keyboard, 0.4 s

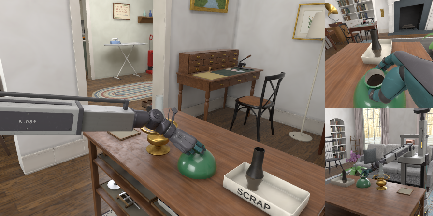R 163 499 888, 57 70 43, 60 0 -80, 50, tips 14 13 123, 24 78 123, 7 78 123, -8 29 69, -17 30 60. Base. Camera 1384, 1 34 94, 100 -2 0

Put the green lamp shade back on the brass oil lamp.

> a6 r77 w5 q1 x15 ring 0 -1 -2 little 0 -1 -1
